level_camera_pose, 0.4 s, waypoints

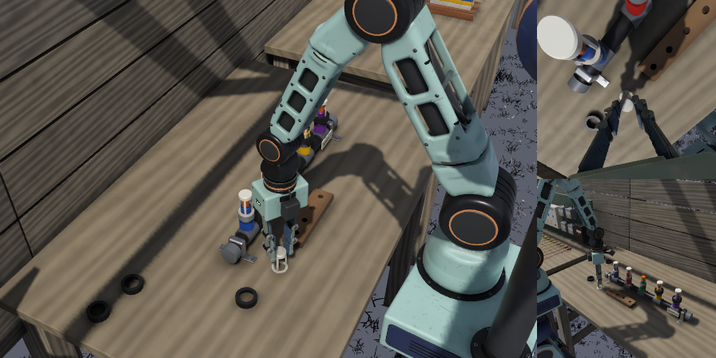R 14 941 871, 0 100 0, 88 0 48, 28. Base. Camera 1004, -1 65 76, 100 1 0
R503735468500600500588500548028 B500500500

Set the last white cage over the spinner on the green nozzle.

R504727469500600500588500548026
